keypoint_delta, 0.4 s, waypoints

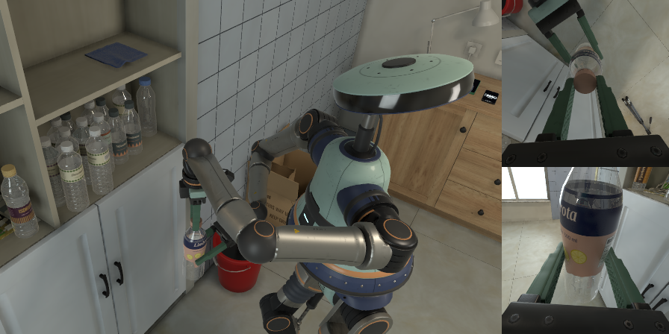R -77 989 861, -77 21 -60, -61 1 79, 53. L -75 863 865, -1 100 -1, 24 0 -97, 30. Camera 988, 5 61 79, 100 -9 0

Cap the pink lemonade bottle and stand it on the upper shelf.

R498499499494503508505502494 L500501501479500534527500469
